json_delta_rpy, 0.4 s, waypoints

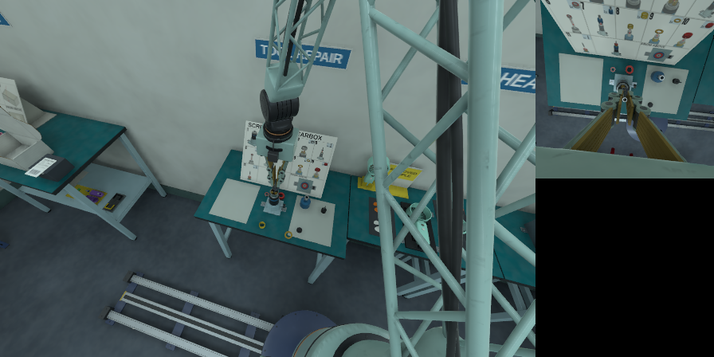R 535 346 209, 0 -1 -100, 0 -100 1, 9. Camera 51 232 864, 58 18 -79, 29 -96 0

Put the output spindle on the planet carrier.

{"arm": {"position": {"x": 0.9, "y": 5.6, "z": -21.8}, "rotation": {"roll": 0.5, "pitch": 0.1, "yaw": 2.0}, "grip": 0.00}}
